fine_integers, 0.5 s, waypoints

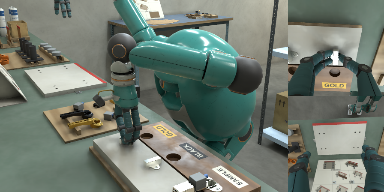R 422 -439 291, 0 0 -100, 0 100 0, 126, tips 0 -75 146, 12 74 147, -12 74 147. L 517 338 46, 0 0 -100, -2 -100 0, 14, tips 0 15 145, 12 -17 146, -12 -17 146. Base. Camera 867 1034 447, -47 -81 -35, -86 51 -2
42161,-43858,29085,18,31397,1,12610,0,-7488,14559,1151,7362,14674,-1152,7362,14674,51703,33757,4596,-31384,386,52,1424,0,1478,14483,1152,-1662,14616,-1152,-1651,14620,0,0,0

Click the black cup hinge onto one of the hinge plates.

42163,-43860,29072,19,31399,4,12610,0,-7487,14560,1151,7360,14675,-1151,7360,14675,51976,32163,8933,-31384,387,57,2936,0,2478,14483,1151,-2351,14619,-1152,-2239,14623,-26,-17,1
